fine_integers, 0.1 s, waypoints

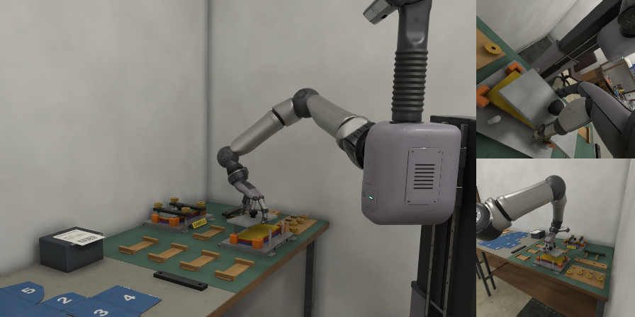R 335 -372 934, 1 1 -100, -72 69 -1, 72, tips 13 -2 105, 20 83 106, 6 81 106, -8 36 47. Base. Camera 487 902 1307, -8 -99 -15, -100 8 2
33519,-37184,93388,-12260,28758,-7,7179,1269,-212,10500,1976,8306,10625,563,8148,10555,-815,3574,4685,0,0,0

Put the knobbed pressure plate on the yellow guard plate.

31491,-37548,91777,-14439,27947,-45,5717,1347,1752,10616,1932,7671,10791,542,6977,10530,-811,3484,4767,0,0,0
